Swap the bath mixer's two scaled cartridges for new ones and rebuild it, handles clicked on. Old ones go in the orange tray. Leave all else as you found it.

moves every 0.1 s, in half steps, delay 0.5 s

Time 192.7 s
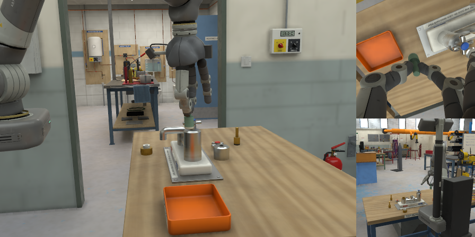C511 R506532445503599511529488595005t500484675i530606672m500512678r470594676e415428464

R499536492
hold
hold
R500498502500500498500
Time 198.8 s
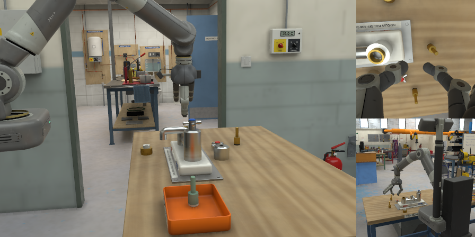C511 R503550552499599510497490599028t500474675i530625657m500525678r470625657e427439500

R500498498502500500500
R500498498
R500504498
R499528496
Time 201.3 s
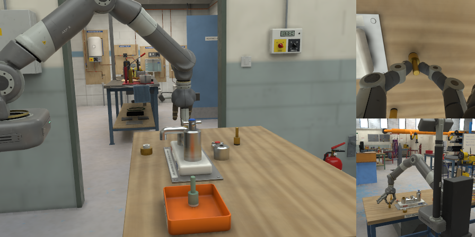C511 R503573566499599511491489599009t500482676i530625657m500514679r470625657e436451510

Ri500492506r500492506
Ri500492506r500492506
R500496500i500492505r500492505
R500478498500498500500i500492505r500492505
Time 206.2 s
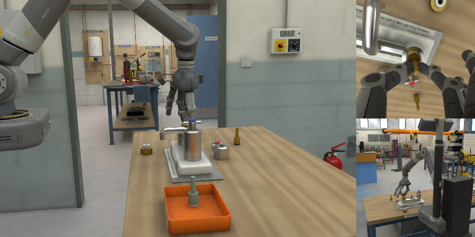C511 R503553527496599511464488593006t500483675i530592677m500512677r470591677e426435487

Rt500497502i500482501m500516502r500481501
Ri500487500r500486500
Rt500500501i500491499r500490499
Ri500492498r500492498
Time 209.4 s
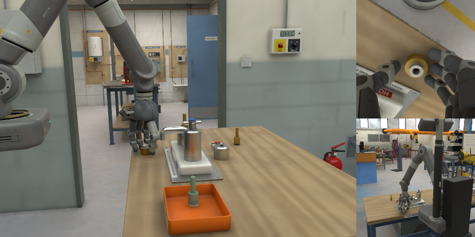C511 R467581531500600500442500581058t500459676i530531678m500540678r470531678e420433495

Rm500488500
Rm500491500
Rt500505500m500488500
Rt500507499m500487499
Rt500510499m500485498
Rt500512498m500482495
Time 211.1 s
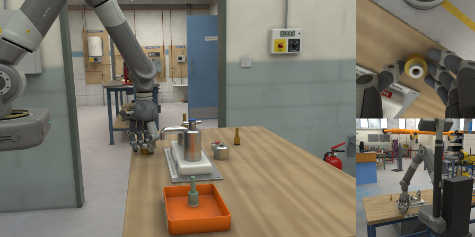C511 R467580531500600500442500581038t500469676i530531678m500530680r470531678e419432495

R560424493500460502500
R572438493500452502500
R582452490498448500500
R584470491500444500500
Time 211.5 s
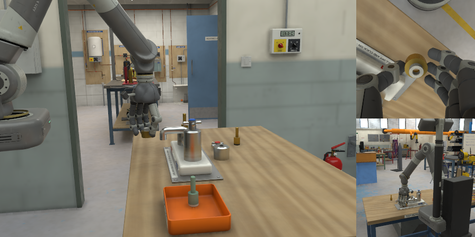C511 R469562531500600500434500575038t500469676i530531678m500530680r470531678e410426489

R582484490500444500500
R572496491500446498500
R555502494500450498500
R529502496500470498500
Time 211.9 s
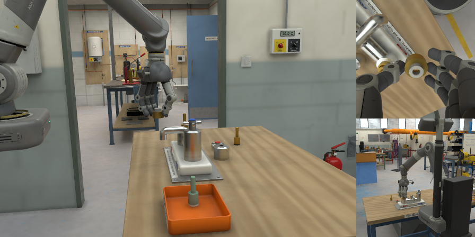C511 R482545530500600500414500551038t500469676i530531678m500530680r470531678e409425485

R508500499
Re495500507
hold
hold
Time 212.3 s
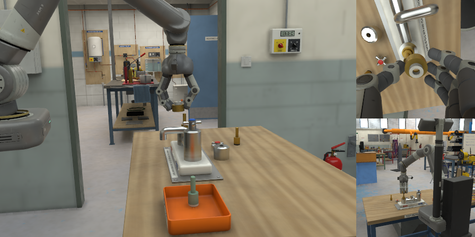C511 R499541528499600500401499510038t500469676i530531678m500530680r470531678e421431484

R500514500500500502500
R500528498499500506500
R502532498
R502528500
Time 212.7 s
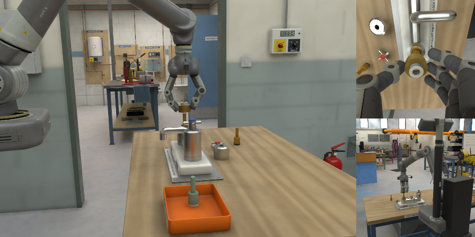C511 R503541527500600500400500497038t500469676i530531678m500530680r470531678e423433484

R498522500
R498518500
R500516500
R500514500
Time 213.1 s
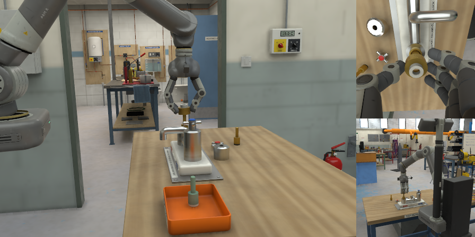C511 R503544527498600500400498497038t500469676i530531678m500530680r470531678e425434484

R500516502
R498518502
R498516502
R500512500
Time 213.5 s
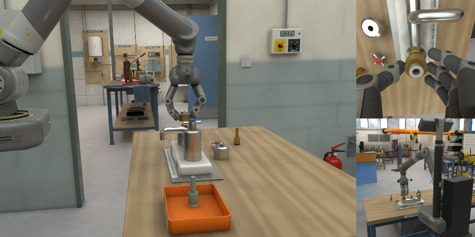C511 R503550527497600500400497497038t500469676i530531678m500530680r470531678e428436485

R500510500
R500510500
R498508500500500498500
R498506500501500494500
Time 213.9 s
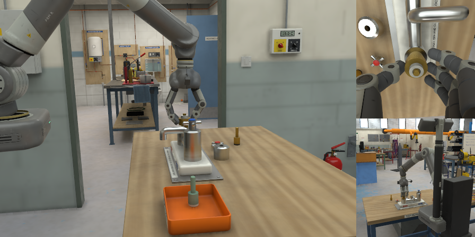C511 R503553527497600500400497497038t500469676i530531678m500530680r470531678e429437485

R500502500
hold
hold
R500502500500544500500
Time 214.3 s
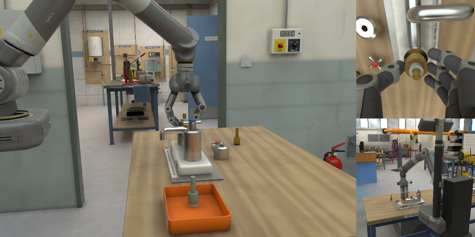C511 R503556528498600500400497497038t500469676i530531678m500530680r470531678e430438485

R500502500500588498500
R500502500498602498500
R500502500498606500500
R500502500500608500500
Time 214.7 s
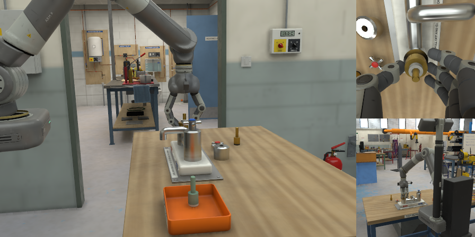C511 R503557528500600500400500497038t500469676i530531678m500530680r470531678e430438485

R500502500500608498500
R498502500498608498500
R500502500498608500500
R500502500500606500500
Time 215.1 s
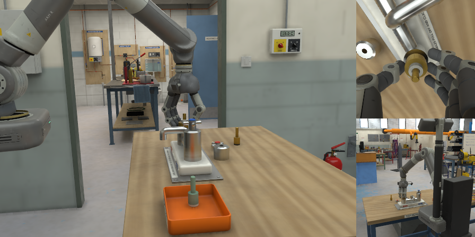C511 R503557527500600500412500548038t500469676i530531678m500530680r470531678e428437489

R498502500500606500500
R500502502498608500500
R500502502498608500500e488504537
R500502502500606500500t500501500m500493498
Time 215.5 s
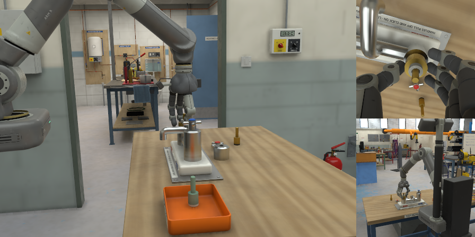C511 R503557527500600500477500597038t500469676i530531678m500530680r470531678e426436494

R500502502500606500500t500501499m500488496
R500502502500608502500t500502499m500486495
R498502502500608502500t500505498m500482494
R498502502500606500500t500508498m500482494
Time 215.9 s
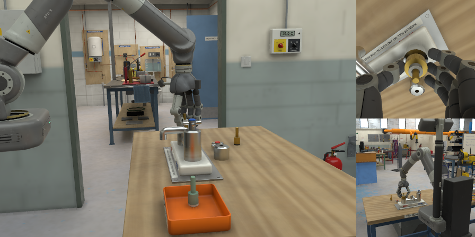C511 R503557527500600500557500582038t500469676i530531678m500530680r470531678e423436499

R496502501500606500500t500511497m500482494
R497502504500606500500
R497502504500608500500e487512543
R499500504500608500500
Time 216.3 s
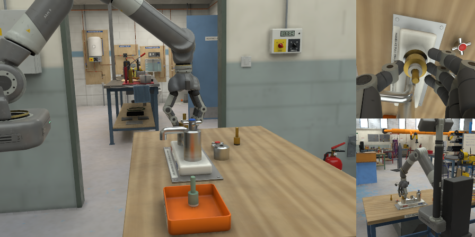C511 R503557527500600500599500513039t500466676i530531678m500529679r470531678e421437506

R499502504500606500500
R499502504500606500500
R501500504500606500500
R501500504500608500500
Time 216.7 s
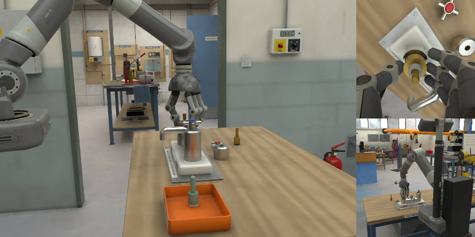C511 R503557527500600500577500436038t500467676i530531678m500529678r470531678e419439513

R502502502500608500500
R502502502500606500500
R502500502500606500500
R502500502500606500500
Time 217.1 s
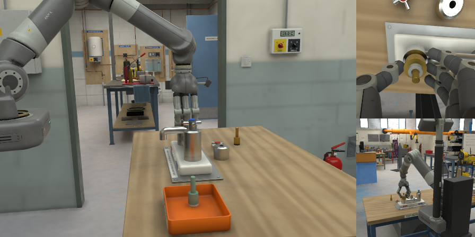C511 R503557527500600500504500400038t500467676i530531678m500529678r470531678e416442522

R502502500500608500500
R502502500500606500500
R502502500500602500500
R502500500500566500500
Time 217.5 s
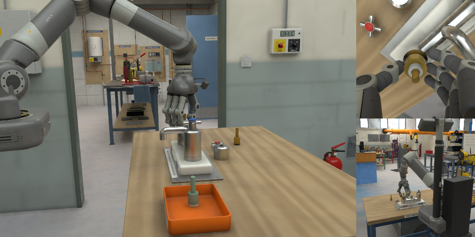C511 R503557527500600500429500430039t500468676i530531678m500529679r470531678e413447531

hold
R502500500500502500500
hold
Rt500491500m500509500
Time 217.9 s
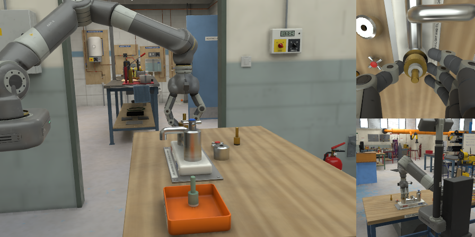C511 R503557528500600500400500506038t500468676i530531678m500529678r470531678e411455541

Rt500483499m500513500
Rt500478499m500513500
R500502498t500490500m500509500
Rt500502501m500501500
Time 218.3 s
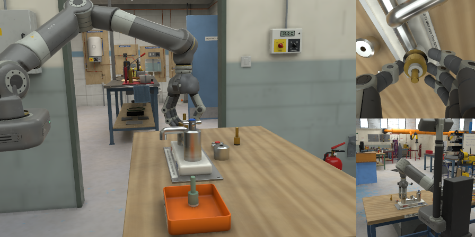C511 R503557528500600500406500535038t500468676i530531678m500529678r470531678e410459545

Rt500508501m500497500
hold
Rt500505500
hold
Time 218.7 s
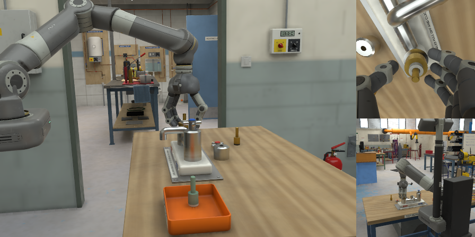C511 R503557528500600500406500534061t500455675i530531678m500539678r470531678e410459545

hold
hold
R500500500500452500500
R500500500500402500500
